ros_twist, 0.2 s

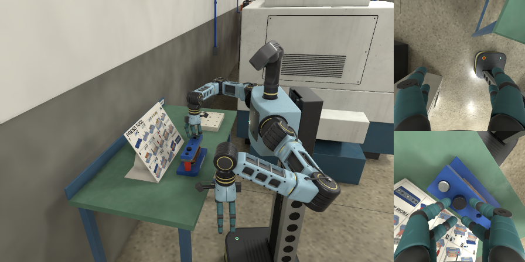R 406 -183 1003, 8 6 -99, -50 87 1, 30, tips 19 -22 131, 19 24 131, -19 11 128, -19 -12 128. L 299 481 1081, 0 0 -100, 0 -100 0, 112, tips 19 66 131, 19 -66 131, -19 -66 131, -19 66 131. Base. Camera 379 1137 1738, 0 -88 -47, -100 1 -3

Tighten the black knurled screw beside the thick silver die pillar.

right_twist: {linear: {x: -0.027, y: 0.024, z: 0.004}, angular: {x: -0.02, y: -0.03, z: 2.17}}
right_gripper: {position: 0.028}
right_thumb: {thumb_x: 0.000, thumb_y: 0.000, thumb_z: 0.000}
right_index: {index_x: 0.000, index_y: -0.015, index_z: -0.001}
right_middle: {middle_x: 0.000, middle_y: 0.039, middle_z: 0.013}
right_ring: {ring_x: 0.000, ring_y: -0.039, ring_z: 0.013}
left_twist: {linear: {x: 0.000, y: 0.000, z: 0.000}, angular: {x: 0.00, y: 0.00, z: 0.00}}
left_gripper: {position: 0.112}
left_thumb: {thumb_x: 0.000, thumb_y: 0.000, thumb_z: 0.000}
left_index: {index_x: 0.000, index_y: 0.000, index_z: 0.000}
left_middle: {middle_x: 0.000, middle_y: 0.000, middle_z: 0.000}
left_ring: {ring_x: 0.000, ring_y: 0.000, ring_z: 0.000}
cmd_vel: {linear: {x: 0.000, y: 0.000}, angular: {z: 0.00}}
